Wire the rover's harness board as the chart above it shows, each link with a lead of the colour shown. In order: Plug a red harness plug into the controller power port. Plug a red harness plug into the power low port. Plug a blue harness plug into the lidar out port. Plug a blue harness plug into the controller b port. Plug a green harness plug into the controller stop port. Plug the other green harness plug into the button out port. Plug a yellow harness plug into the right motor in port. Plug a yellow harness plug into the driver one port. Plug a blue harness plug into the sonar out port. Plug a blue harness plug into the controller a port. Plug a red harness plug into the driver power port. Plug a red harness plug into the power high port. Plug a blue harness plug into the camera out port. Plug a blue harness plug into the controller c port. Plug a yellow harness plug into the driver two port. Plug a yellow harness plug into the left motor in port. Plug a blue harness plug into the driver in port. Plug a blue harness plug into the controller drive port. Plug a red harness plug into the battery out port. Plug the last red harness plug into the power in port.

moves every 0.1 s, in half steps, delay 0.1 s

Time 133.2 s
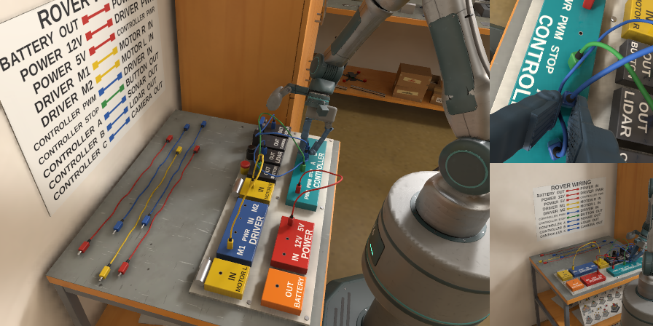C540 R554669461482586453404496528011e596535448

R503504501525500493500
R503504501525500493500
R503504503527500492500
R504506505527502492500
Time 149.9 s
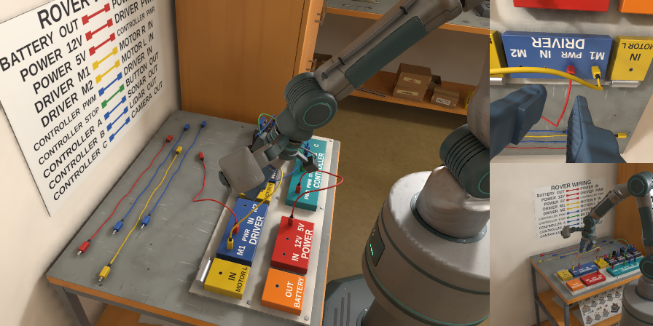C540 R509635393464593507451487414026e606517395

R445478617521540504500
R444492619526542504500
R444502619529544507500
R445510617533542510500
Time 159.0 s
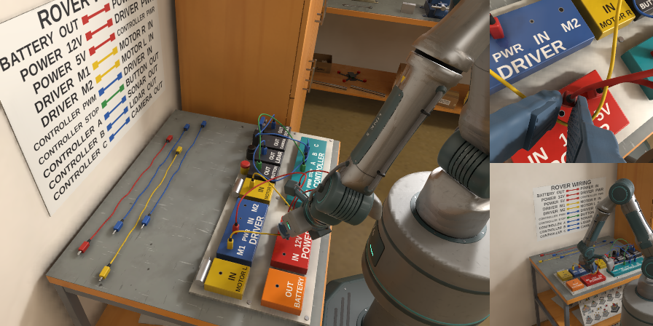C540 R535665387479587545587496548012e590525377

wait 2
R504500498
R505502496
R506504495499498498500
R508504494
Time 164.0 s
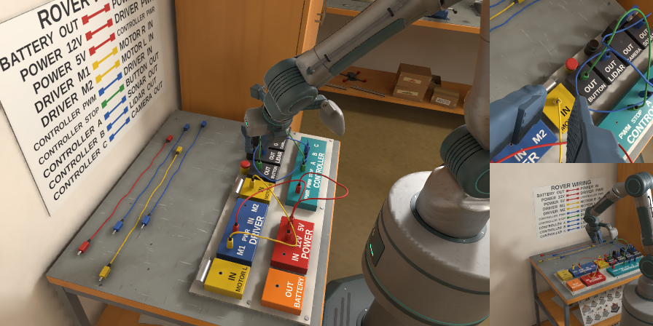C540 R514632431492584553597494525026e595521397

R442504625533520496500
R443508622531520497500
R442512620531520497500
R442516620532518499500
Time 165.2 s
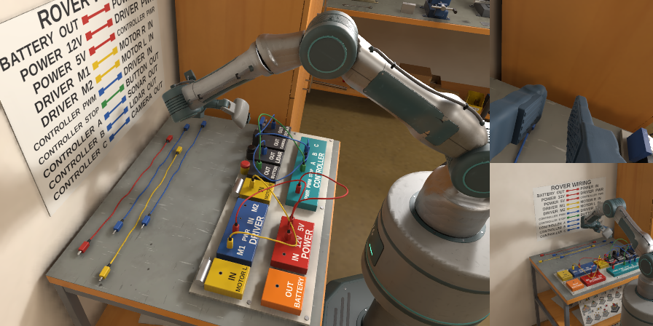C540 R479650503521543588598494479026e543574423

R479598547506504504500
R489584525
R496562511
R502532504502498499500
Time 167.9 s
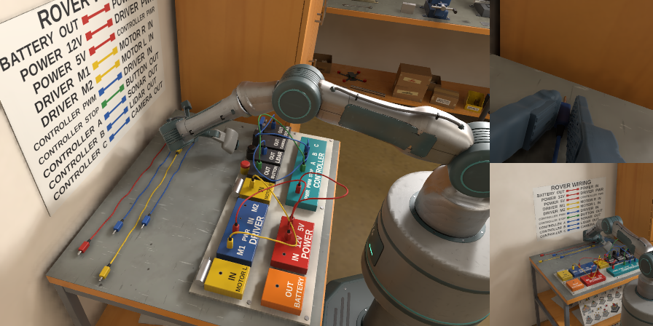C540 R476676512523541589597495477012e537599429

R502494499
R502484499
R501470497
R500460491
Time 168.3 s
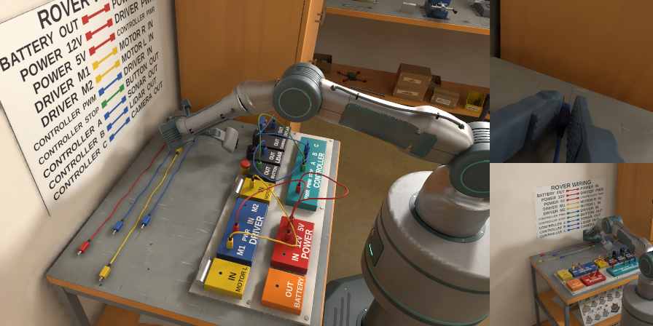C540 R475674512522541589597495478011e537598429

R501458487
R500472491
R501488497500502500500
hold
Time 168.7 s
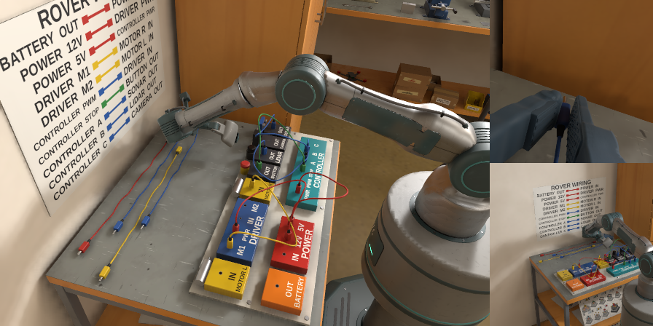C540 R475668510522541588597495477011e538592427

hold
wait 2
R504496498
hold
hold
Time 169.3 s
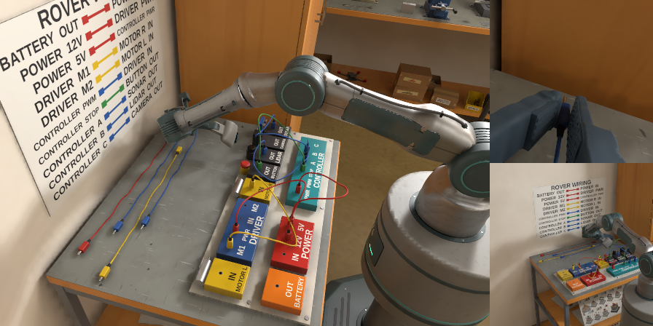C540 R475668510523541588597495477011e538593427

hold
R508474488495500502500
R517452479486502504500
R536436468469508509500
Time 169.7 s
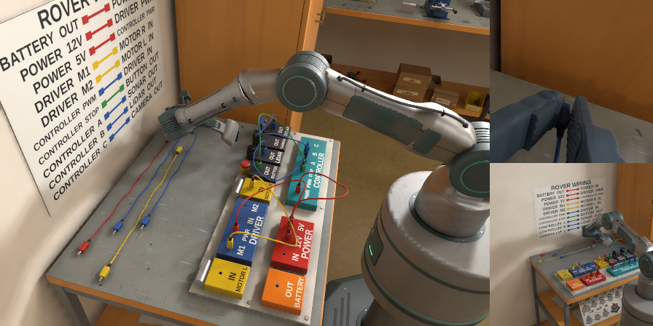C540 R476665509523543587597496477011e539590427

R554438465456516515500
R567438464446520522500
R571444464442522526500
R571450464441522531500
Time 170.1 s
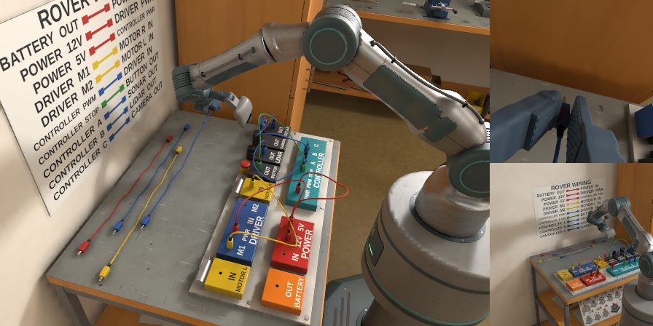C540 R488652502523571567595499468011e549566428

R571456464443524534500
R571460464445528538500
R571464464447530539500
R573468463450532540500
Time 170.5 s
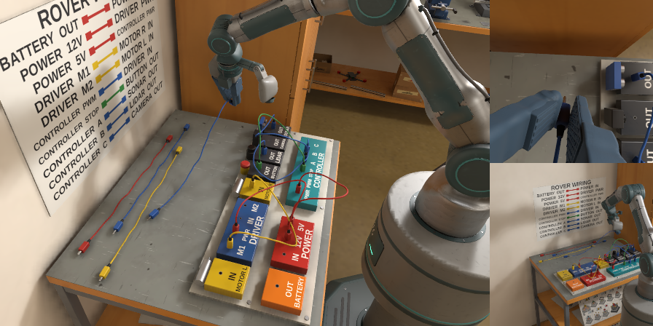C540 R505643493507596526585508448011e574540432

R575474462454536540500
R578484463456540539500
R579498465460544538500
R571526468462548532500
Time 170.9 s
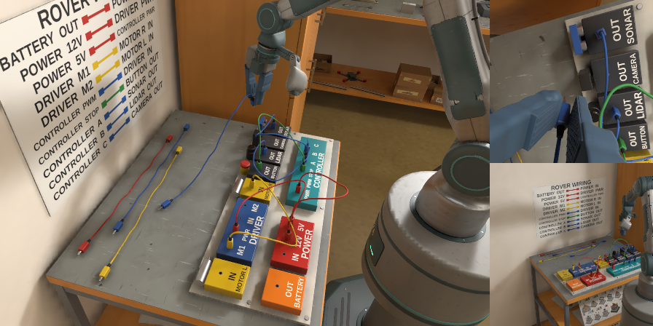C540 R519640487485599500567511426011e589531433

R560552473463548525500
R542576481466544517500
R527584488473540512500
R514574492481528506500
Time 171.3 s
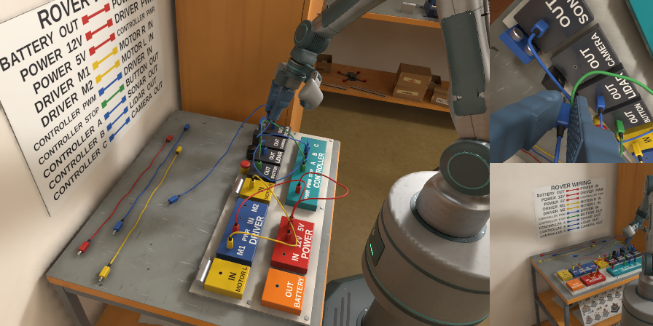C540 R530656482464592484534496406011e597530440

R508552494489514500500
R505526496495504498500
hold
hold
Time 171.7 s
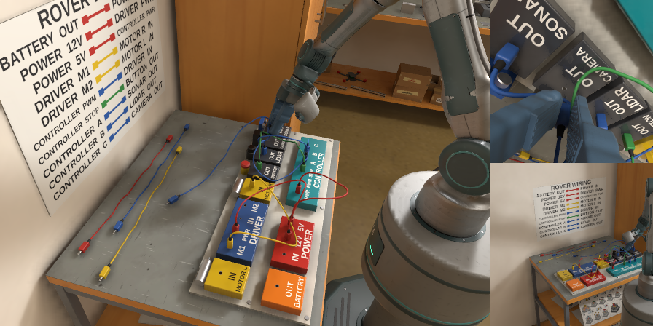C540 R531663481463591481528491404011e595534444

R501498497
R500502500
R502506499503500501500
R503508501
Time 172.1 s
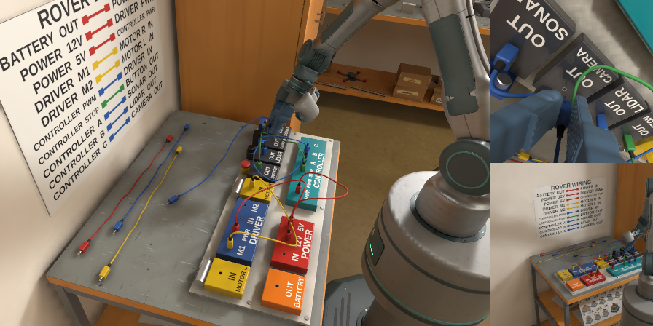C540 R531664481462591481528492404011e594534445

R502508499
R502508499
R501508497
R501508497
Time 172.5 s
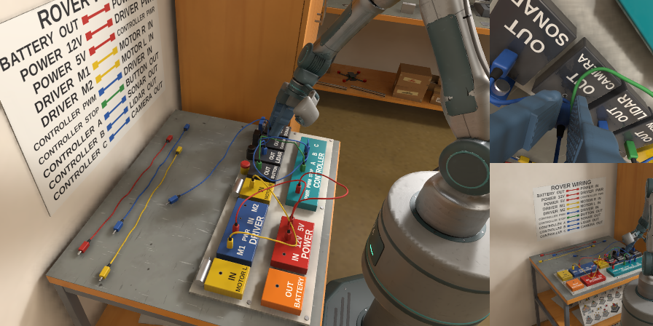C540 R531666481462591482528492404011e594535445

R502508499
R502508499
R504510498501500493500
R505510498505500482500
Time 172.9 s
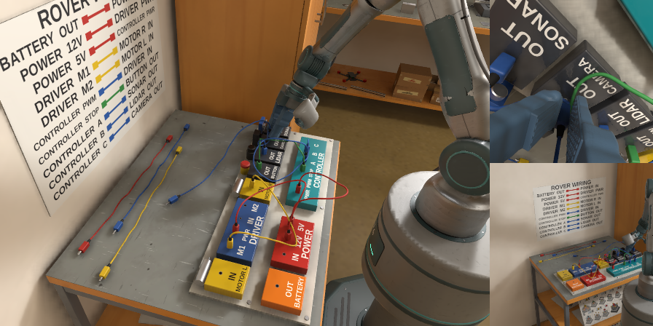C540 R531668482462591482528492404011e593536447

R505508498508498474500
R507508497509496472500
R507510497507498477500
R505512498503500488500
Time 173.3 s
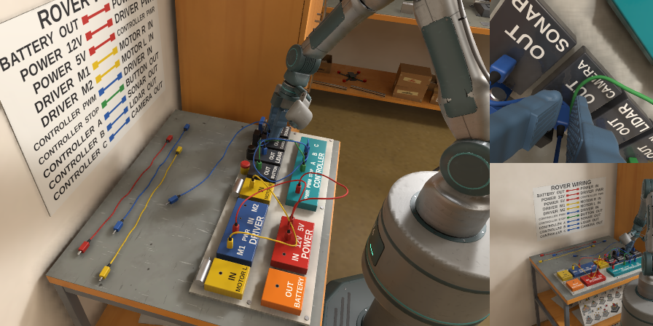C540 R532669482478597487528493404011e590536444

R505516498
R505518498
R503516497
hold
hold
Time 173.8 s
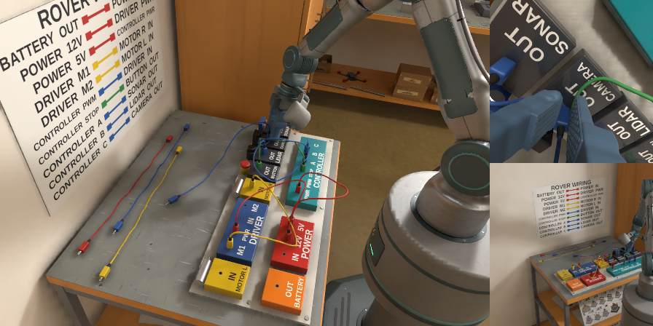C540 R532669482480597487528493404011e588537444

R503516497500500496500
R505518496501500488500
R505520498503498483500
hold
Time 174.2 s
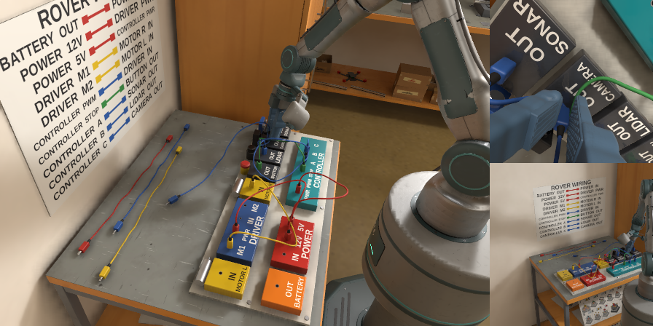C540 R532669482483598488528493404011e588537444

R502498499501500502500
hold
hold
hold
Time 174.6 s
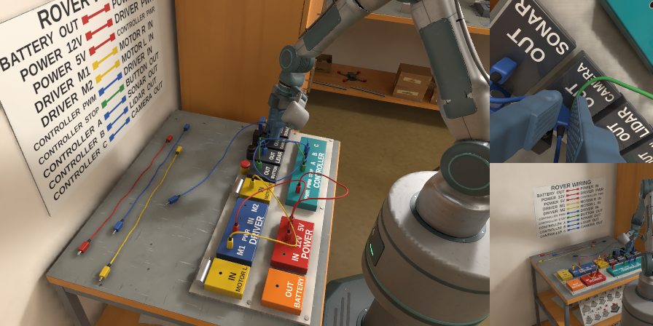C540 R532669482484598489528494404011e588537443

hold
hold
R501498497
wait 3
R501498497500500500510
R502498499500500500509
hold
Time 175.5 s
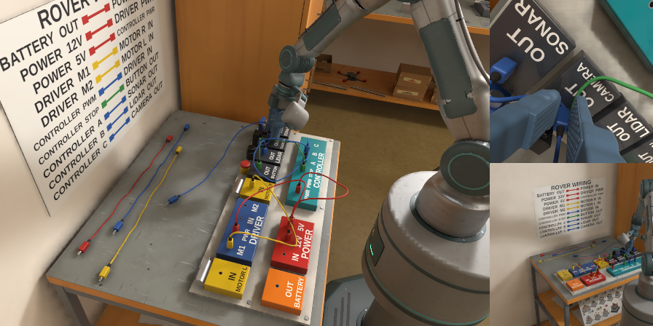C540 R532669482484598489528494404021e588536443

hold
hold
R498496496504500494500
R495496494509500485500
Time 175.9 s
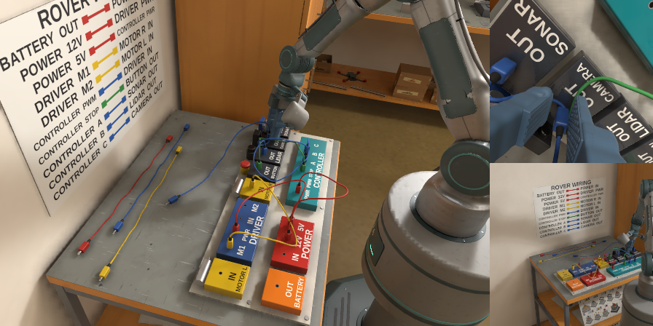C540 R532669482486598490528494404020e587536442

R492498492513502481500
R493500494514502478500
R495502498512500484500
R496504502
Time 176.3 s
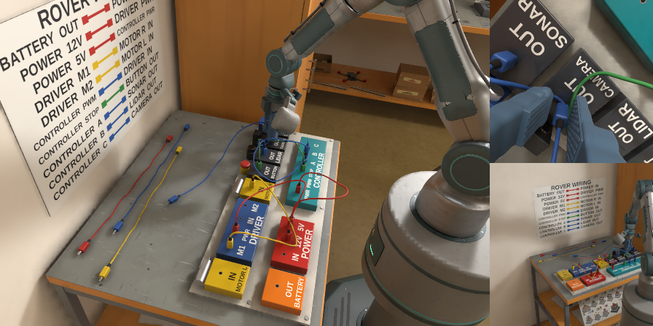C540 R530669481498600498526498404020e583537440

R501504502
R503502501500500500500
R502500499
R502500499500500500480
hold
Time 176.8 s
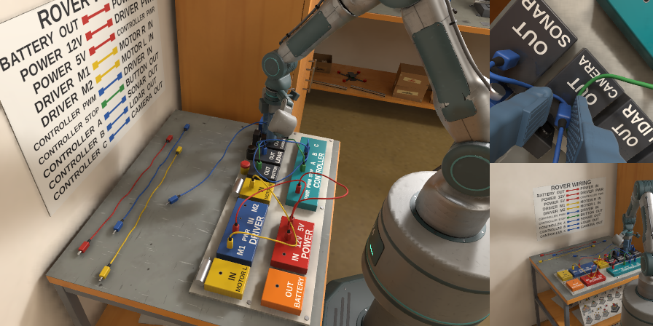C540 R530670482500600499527499404020e581538439

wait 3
R502502499
R502506499
R502508499
R502512499
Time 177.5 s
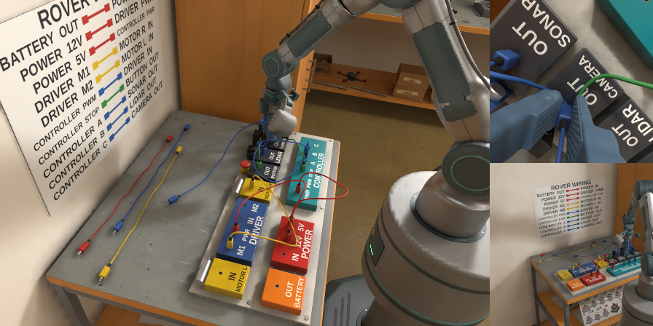C540 R530670482500600499527499404012e581538439

R502516499
R502518499
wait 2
R502508499
R502502499500500500510
